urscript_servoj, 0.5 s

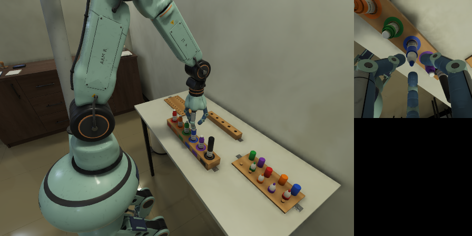R joints 1 10 126 1 35 74, 357 -4 143, 0 0 -100, 25 -97 0, 29, tips 0 -23 146, 19 11 146, -20 11 146. Torso joints 252. Base. Camera -7 -508 609, 39 72 -58, 87 -49 -2
servoj([0.0136, 0.1786, 2.1966, 0.0115, 0.6098, 1.2912])
rq_move(203)
set_thumb([0.000, -0.023, 0.146])
set_index([0.019, 0.011, 0.146])
set_middle([-0.020, 0.011, 0.146])
set_torso([0.252])
set_base([0.000, 0.000, 0.0000])

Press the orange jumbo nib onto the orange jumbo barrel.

servoj([0.2212, 0.1919, 2.0356, 0.0493, 0.7633, 1.1454])
rq_move(232)
set_thumb([0.000, -0.015, 0.144])
set_index([0.009, 0.005, 0.143])
set_middle([-0.009, 0.006, 0.143])
